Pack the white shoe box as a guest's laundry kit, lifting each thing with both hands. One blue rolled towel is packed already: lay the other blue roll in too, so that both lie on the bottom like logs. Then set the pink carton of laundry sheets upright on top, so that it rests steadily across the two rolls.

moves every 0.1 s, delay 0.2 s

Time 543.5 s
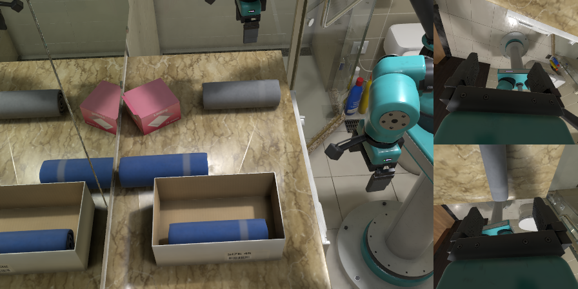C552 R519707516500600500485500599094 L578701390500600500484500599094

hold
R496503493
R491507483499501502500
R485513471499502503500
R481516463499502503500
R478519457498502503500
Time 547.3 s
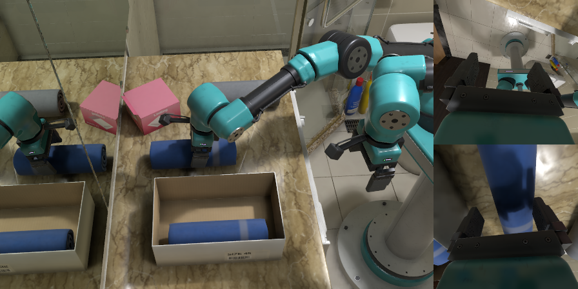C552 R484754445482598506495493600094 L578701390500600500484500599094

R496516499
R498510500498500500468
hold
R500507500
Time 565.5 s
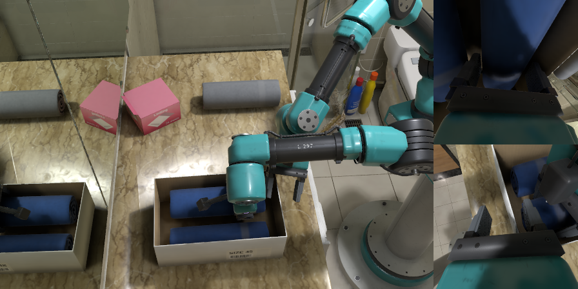C552 R539748401484564424401486509062 L514755405499592539490461592086

R504500500
hold
R500500500
hold
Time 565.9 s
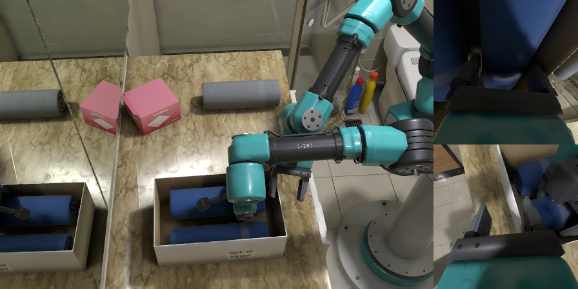C552 R541748401484564425401486509062 L514755405499592539490462592086

R500499500 L500498500
R500495500 L500493499
R500490500 L501487497
R499485501 L501480495
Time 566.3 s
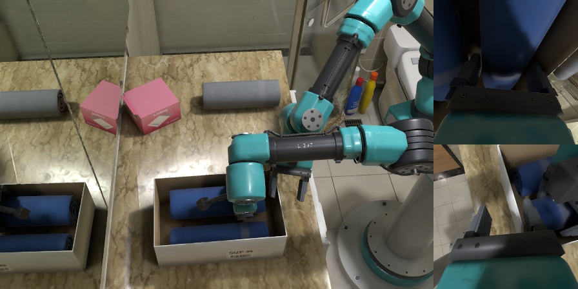C552 R541747401484564425401486509062 L514754405499592538489462592086

R499482502 L501477493
R500480505 L502477493
R500479508 L504478494500499500460
R497481513501502500500 L504481496499498500460
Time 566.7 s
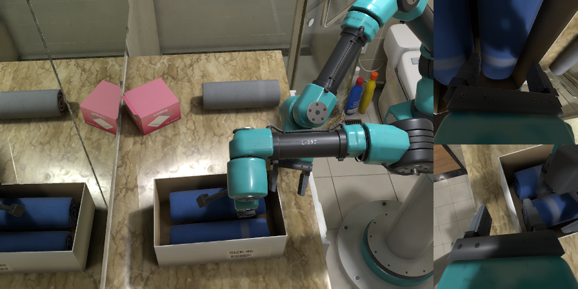C552 R541740402484564425401486509062 L515746402499592539489461591089

R491485517502503500500 L503485497499497501460
R479491523503504500500 L501490500497496502466
R469498527503506500500 L501494503495494502500
R462503531504507500500 L500498506495493503500
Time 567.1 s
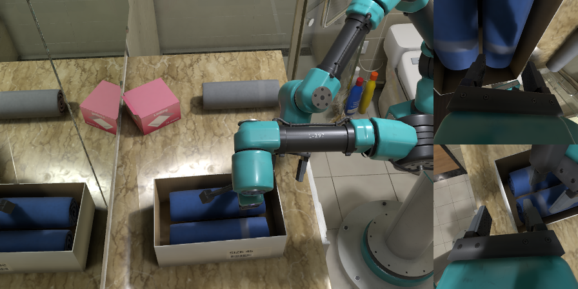C552 R538733408482565426402486511062 L516738400497592538486462591065

R460504532505508500500 L500498506495492504500
R458505533505509500500 L500498507494492504500
R459505532505509501500 L501497507494493504500
R458505533505509501500 L501497507495494505500
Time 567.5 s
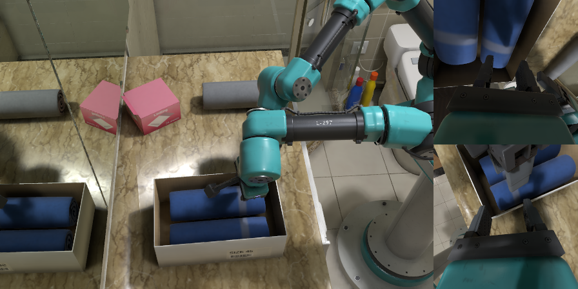C552 R521734422475570433403485521062 L516737403489595530477468592045

R458504535506510501500 L501497508496494506500
R459505536506511501500 L501497509496494506500
R460504535505510502500 L501497510496495506500
R460504535505510502500 L501497511497496506500
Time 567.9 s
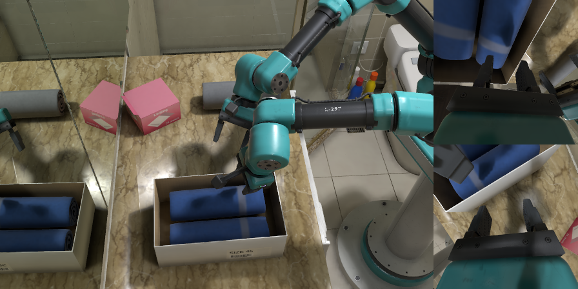C552 R503736436465575443407482533062 L516736406479595521471473592045

R460504537505511502500 L501497512498496506500
R462503537505512502500 L501497513498496506500
R462502538505512503500 L501497514498497507500
R462502538505512503500 L501498514499497508500
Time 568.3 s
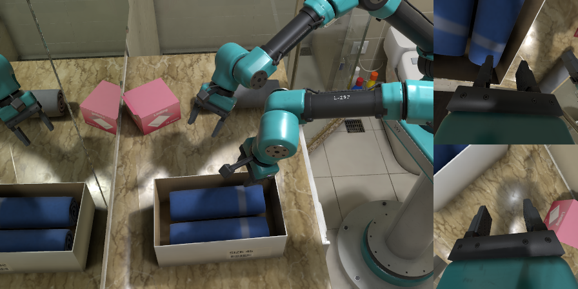C552 R486737452456577455414477546062 L517735411469594516467474591045

R463502539505513503500 L500499516500498507500
R463501540506514504500 L500499519500498507500
R464501541506514504500 L501500519500499508500
R465500542505514505500 L502502521501499508500
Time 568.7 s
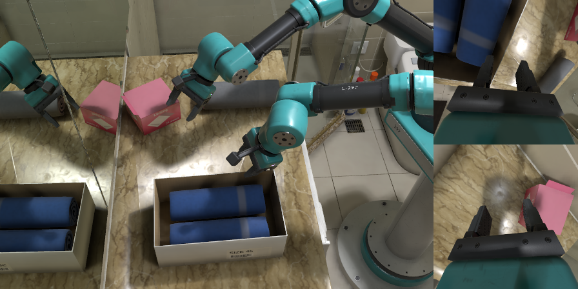C552 R470738469446578470425470559062 L517734418459590513466472590045

R465500543505514505500 L501504523502500508500
R467499542505515506500 L502504524503500508500
R470498539505514506500 L503505523504501507500
R477498533504512506500 L503505521503501506500
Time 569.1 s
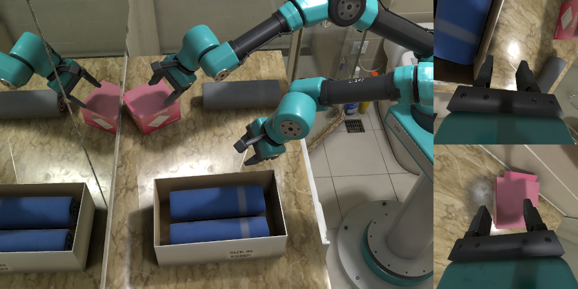C552 R455738487436576488440461570062 L517735427448584514469467589045

R483498525503509505500 L502506517502501504500
R490499514502505503500 L502503509502501502500
L501501502
hold
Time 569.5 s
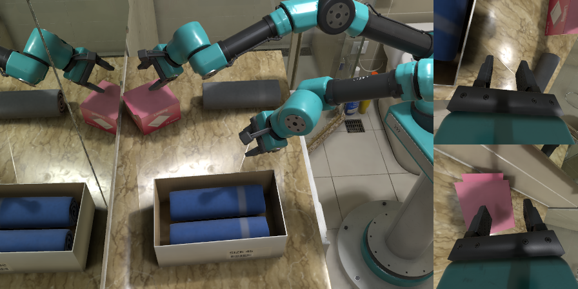C552 R446737500430572503455453576062 L518737435442580518473461588045

hold
R497505499
R494511498
R492515498
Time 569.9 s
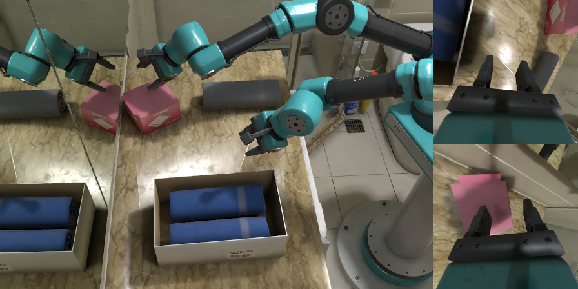C552 R446737501430571504456453576062 L518737436442579518473460588045

R493514498
R495514499
R497511500
R498508500
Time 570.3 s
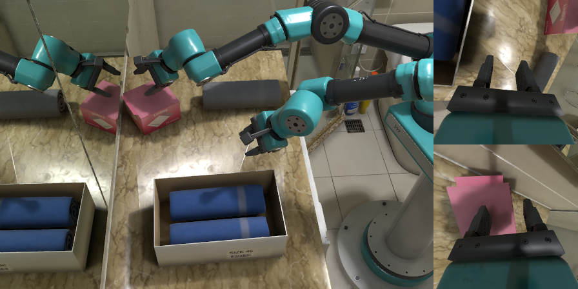C552 R443744500430571504456453576062 L518737435442579518473460588045

R499506500
R500505500
hold
hold
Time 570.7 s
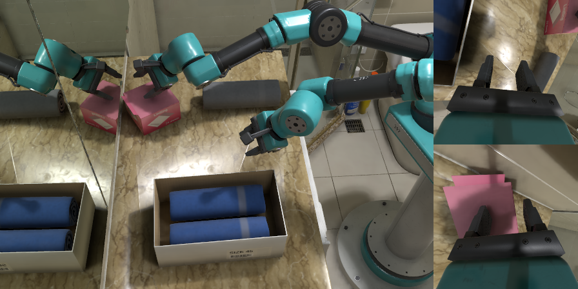C552 R442746500430571503456453576061 L518737435442579518473460588045

R505504495
R510505489
R516505483500501499500
R519505480
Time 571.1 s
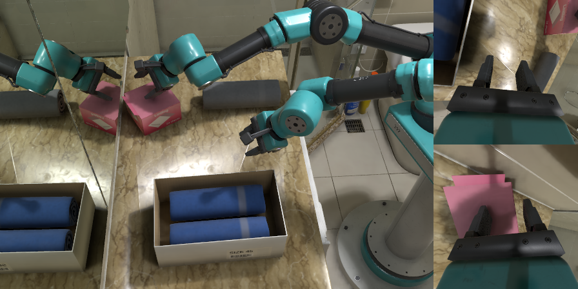C552 R443746499430571504456453576061 L518737436442579518473460588045

R523504477
R525504476500501500500
R526504475
R527505475
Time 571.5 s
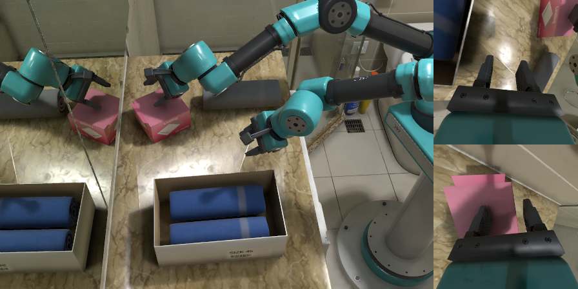C552 R452746490430571504457453577061 L518737435442579518473460588045

R527505475
R527504476
R527504477
R527504478500500499500
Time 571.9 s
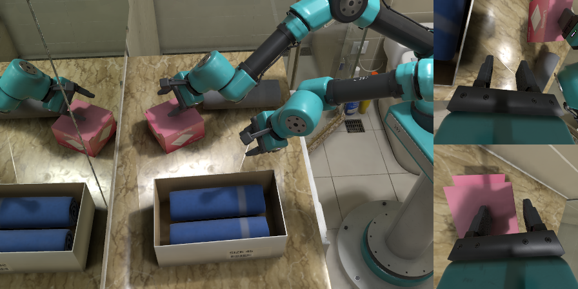C552 R463746480429571505458453577061 L518737436442579518473460588045

R526505482
R524504485501501499500
R521504491
R517504495500500499500
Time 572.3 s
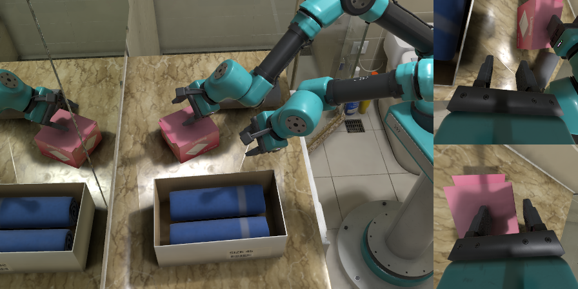C552 R474746472430571505458453578061 L518737436442579518473460588045

R510504498
R505504499
hold
hold
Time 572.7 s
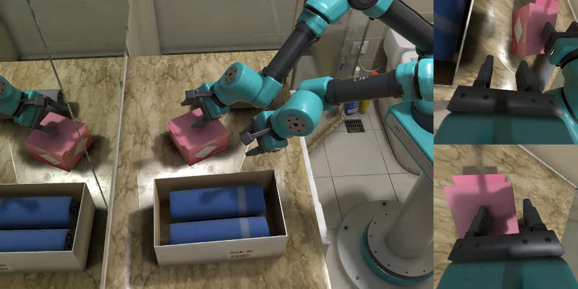C552 R479746470430571506459453578061 L518737435442579518473460588045

R501499499
R502494500
R502488502 L499500500
R501485506500501499460 L497501501
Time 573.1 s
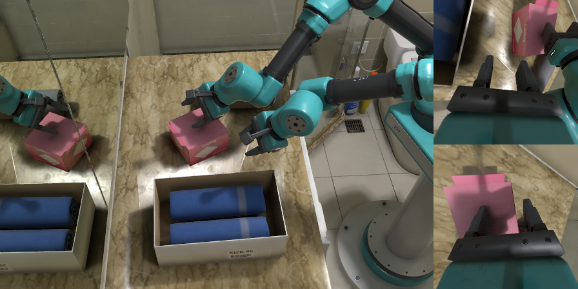C552 R479745470430571506458453578062 L518737435442579518473460588045

R500488513500504496500 L495502503
R498493520500507494500 L492503504
R496498526499509491500 L488504506
R494502529498510489500 L486505507
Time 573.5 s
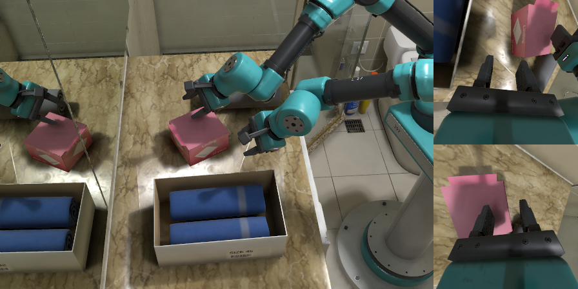C552 R480740474433574508459455579045 L517738436442580518473460588045

R495504528497510487500 L487505508
R497504523496508486500 L489505507500501500500
R499503517494505486500 L491505506
R500504511492503486500 L492504506
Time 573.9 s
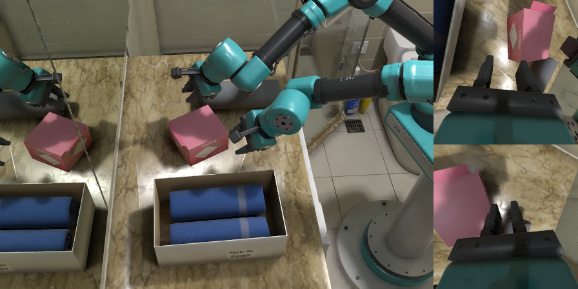C552 R478741486448585513464464586022 L511740439442580519473460588045

R501503507490500487500 L493503506501500500500
R502503504489498488500 L493504505
R502501501487497490500 L494503504
R502500498486495491500 L494503504
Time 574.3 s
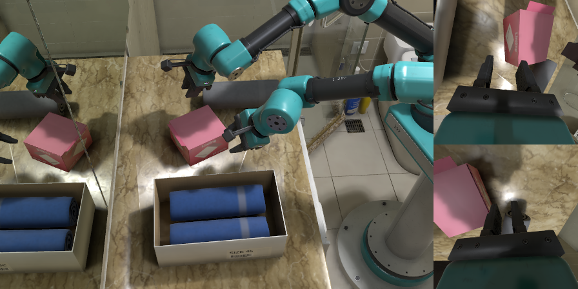C552 R478743491467594503461484591022 L508742442443580520474459588045

R501501498486494492500 L494503504500501499500
R501501498486493494500 L494503504
R501499498486493496500 L494503503
R500498499486494497500 L494503503
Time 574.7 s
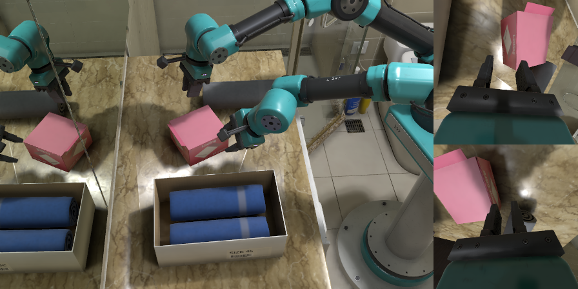C552 R478743490480596481453507588022 L505743443444580520474460588045

R499499500488494498500 L495503502
R499499501491495499500 L496501502
R500499500495498500500
R500499500
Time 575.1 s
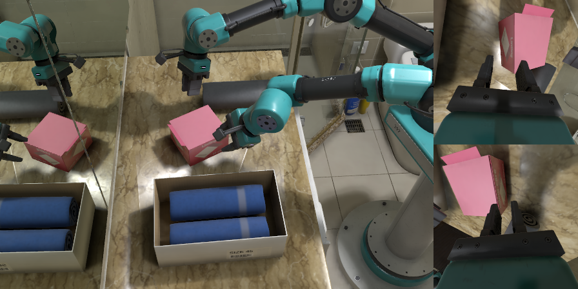C552 R479743490486591462446525580022 L503744444444580520474460588045

R500500500499500500500 L500500500
hold
R500500500
R500500500 L500501500
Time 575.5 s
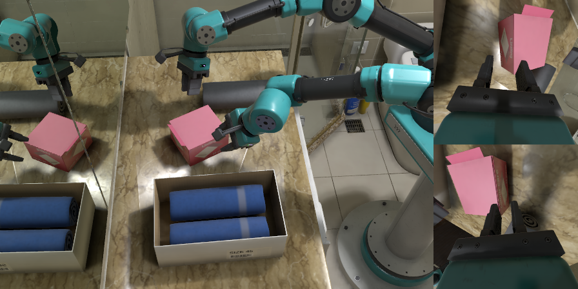C552 R478743490486590458445528579022 L502744445444580520474460588045

R498505499 L498505499
R496511497 L495511498
R494517495 L493517497501500500500
R494519495 L492519498
R494522495 L492521497
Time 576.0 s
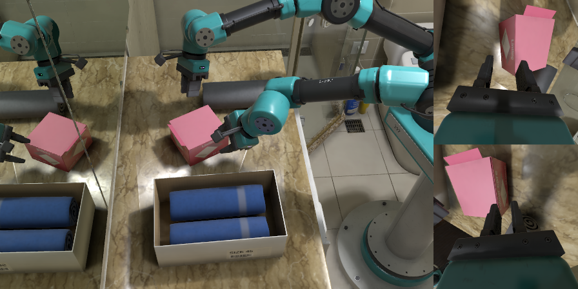C552 R478745489486590458445528579022 L501747444444580520474460588045

R495522495 L493522498
R496521494 L493520498
R497518495 L494519501
R499512495 L495512503
